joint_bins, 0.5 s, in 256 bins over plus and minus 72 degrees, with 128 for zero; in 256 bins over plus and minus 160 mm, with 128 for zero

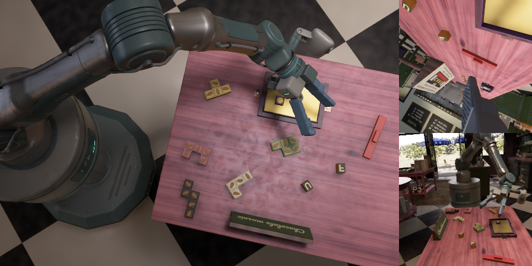R joints -35 55 86 83 -44 -59, 744 296 134, 82 -26 -50, 19 96 -19, 90. Torso joints 249. Base. Camera 513 -49 1272, -5 16 -99, 96 28 -1

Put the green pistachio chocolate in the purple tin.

131 142 106 169 103 136 255 128 128 128 128
